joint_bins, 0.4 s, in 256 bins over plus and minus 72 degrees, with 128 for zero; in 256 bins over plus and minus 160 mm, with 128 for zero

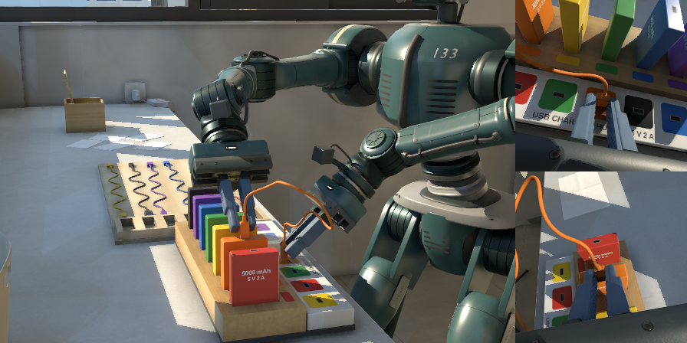R joints 89 0 -91 41 -67 46 -31, 664 112 133, 33 66 -67, 89 -45 0, 12. L joints 96 39 -114 113 -142 46 75, 531 76 54, 65 -33 -69, -45 -89 0, 15. Torso joints 377. Base. Camera 1244 784 431, -65 -72 -25, -74 67 1

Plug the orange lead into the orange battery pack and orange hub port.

129 129 128 130 128 128 130 1 129 128 129 129 129 129 127 0 128 128 128 128
